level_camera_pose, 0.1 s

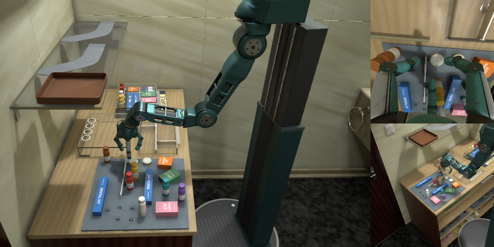R -218 932 1117, 0 100 1, 93 0 -38, 59, tips 0 -38 152, 33 19 152, -33 19 152. Base. Camera 1014, 2 57 82, 100 -4 0
R446733529500600501593500462059t500500500i500500500m500500500 B500500500

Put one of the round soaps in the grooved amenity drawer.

R445736528500600500593500464059t500501500m501500500
